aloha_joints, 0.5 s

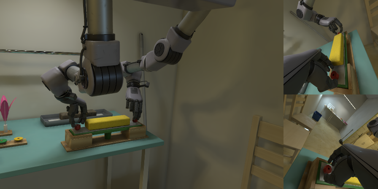R joints 31 -10 45 13 -111 -153, 419 -146 101, -4 8 -100, -94 34 6, 32, tips 15 23 124, 23 70 125, 5 70 125, -11 40 66, -27 38 59. L joints -3 -6 95 30 -70 -66, 416 136 103, 7 -4 -100, -52 85 -7, 32, tips 15 -23 125, 23 -70 126, 5 -70 125, -11 -40 66, -27 -38 59. Torso joints 631. Base. Camera -503 423 431, 82 -53 -20, -53 -85 7
[-0.058, -0.098, 1.654, 0.522, -1.216, -1.148, 0.33, 0.015, -0.023, 0.125, 0.023, -0.070, 0.126, 0.005, -0.070, 0.125, -0.011, -0.040, 0.066, -0.027, -0.038, 0.059, 0.535, -0.168, 0.777, 0.222, -1.933, -2.673, 0.33, 0.015, 0.023, 0.124, 0.023, 0.070, 0.125, 0.005, 0.070, 0.125, -0.011, 0.040, 0.066, -0.027, 0.038, 0.059, 0.631, 0.000, 0.000, 0.000]

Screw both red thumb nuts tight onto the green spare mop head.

[-0.136, -0.179, 1.665, 0.321, -0.985, -0.894, 0.33, 0.015, -0.023, 0.125, 0.022, -0.070, 0.126, 0.005, -0.070, 0.125, -0.012, -0.041, 0.065, -0.027, -0.038, 0.059, 0.643, -0.229, 0.488, -0.010, -1.843, -2.948, 0.34, 0.015, 0.022, 0.124, 0.022, 0.070, 0.125, 0.005, 0.070, 0.126, -0.011, 0.040, 0.066, -0.027, 0.038, 0.059, 0.631, 0.000, 0.000, 0.000]
